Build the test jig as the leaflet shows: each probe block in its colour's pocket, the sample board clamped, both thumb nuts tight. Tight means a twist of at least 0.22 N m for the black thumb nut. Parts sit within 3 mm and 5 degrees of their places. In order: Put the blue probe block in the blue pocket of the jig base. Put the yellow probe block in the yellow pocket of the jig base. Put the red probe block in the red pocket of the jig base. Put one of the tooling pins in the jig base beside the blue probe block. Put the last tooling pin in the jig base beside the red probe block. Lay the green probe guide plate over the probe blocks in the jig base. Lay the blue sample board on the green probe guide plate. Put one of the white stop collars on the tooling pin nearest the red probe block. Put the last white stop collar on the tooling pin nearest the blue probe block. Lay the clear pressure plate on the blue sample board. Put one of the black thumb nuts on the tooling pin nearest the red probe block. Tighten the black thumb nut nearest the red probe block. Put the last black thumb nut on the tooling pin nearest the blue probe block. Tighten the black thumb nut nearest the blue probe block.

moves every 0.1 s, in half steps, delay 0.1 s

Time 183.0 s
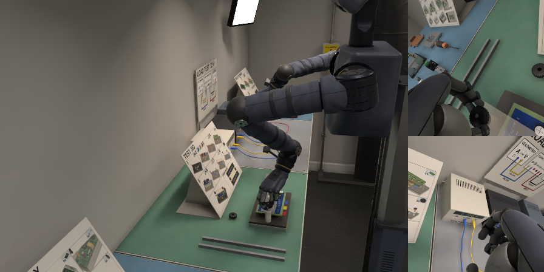C521 R564627652500600500431500572023t516520606i516574607m506543574r490540566l479539559e653574674 L552680534500600501576500565025t515473624i524433626m506433625r490457556l478458551e525582513

L500500500500480500500t500502500i500498500m500498500e500524478
L500500500500456500500t500503500i500497500m500497500
L500500498500432500500t500505500i500496500m500496500
L498498500500412500500r500501502l500500503
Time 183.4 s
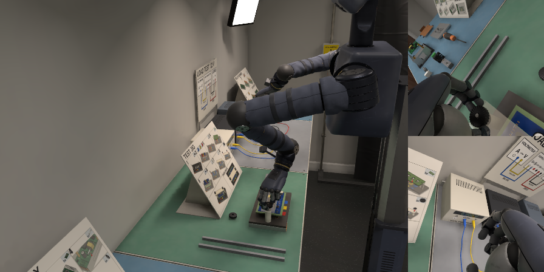C521 R565627652500600500431500572023t516520606i516574607m506543574r490540566l479539559e653574674 L552680534500600500563500577030t515475625i524430626m506431626r490457556l478458551e525586509

L498498500500400500500i500499500r500502506l500501503
L498500500500394500500t500501500r500501504l501502506
L498500498500392498500r500501506l501501503
L498498498500390498500r500501505l500500503
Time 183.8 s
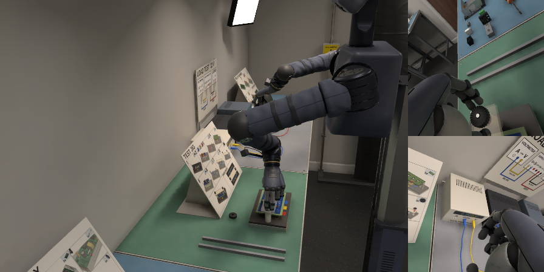C521 R565627652500600500431500572023t516520606i516574607m506543574r490540566l479539559e653574674 L552680534499600500497500600037t515479625i524428626m506427626r490459560l478460555e525592500

L498498498500392500500l500500502e501516431
L500500498500392500500r500500502
L500498498502392500500r500500501
L500498498502392500500l501500501e514506407
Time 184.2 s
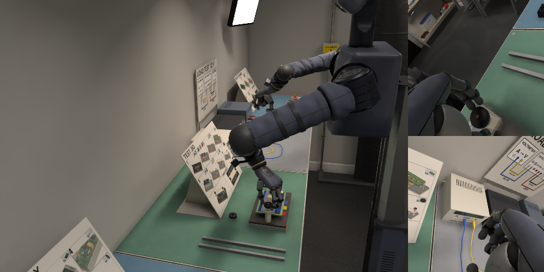C521 R565627652500600500431500572023t516520606i516574607m506543574r490540566l479539559e653574674 L551679534500600499425500566037t515479625i524428626m506427626r490460565l478460558e525596486

L500500498502392500500
L500500498502392500500
L503500496502392500500l500501501e529496400
L502500498502392500500
